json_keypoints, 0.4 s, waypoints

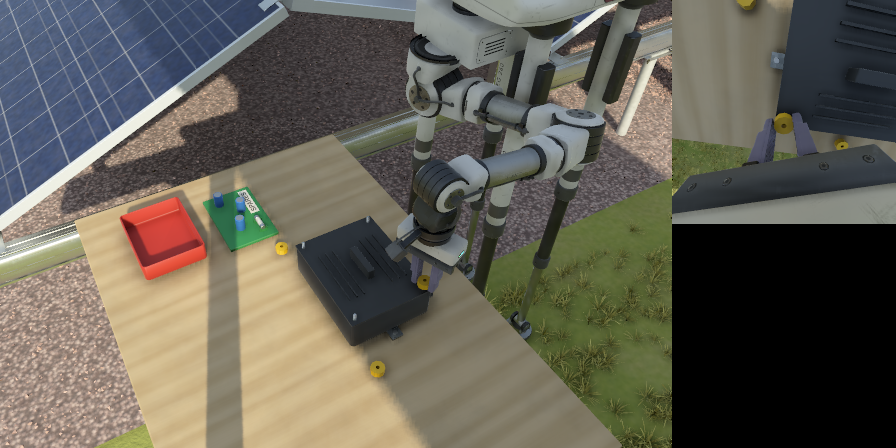R 546 388 88, 0 0 -100, 36 -93 0, 24. Base. Camera 1036 902 914, -36 -61 -70, -86 51 0
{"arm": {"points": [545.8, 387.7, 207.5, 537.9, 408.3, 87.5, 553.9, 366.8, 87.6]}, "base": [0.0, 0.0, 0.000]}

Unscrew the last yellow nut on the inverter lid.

{"arm": {"points": [545.8, 387.8, 207.5, 536.3, 401.9, 87.5, 555.5, 373.2, 87.6]}, "base": [-0.2, 0.1, 0.000]}
